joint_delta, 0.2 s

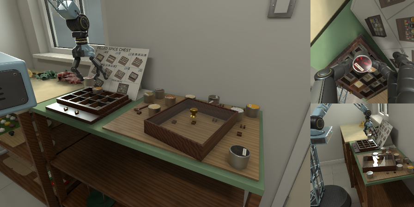R joints -62 51 -28 97 30 41 52, 584 466 121, 2 -4 -100, 84 -54 4, 48, tips 0 -37 175, 30 95 176, 0 34 178, -30 94 176. Torso joints 578. Base. Camera 94 -457 381, 69 60 -40, 66 -76 0

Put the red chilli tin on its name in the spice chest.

R506512511497508484496485t500533488i500500499m500451477r500500500 B500500500
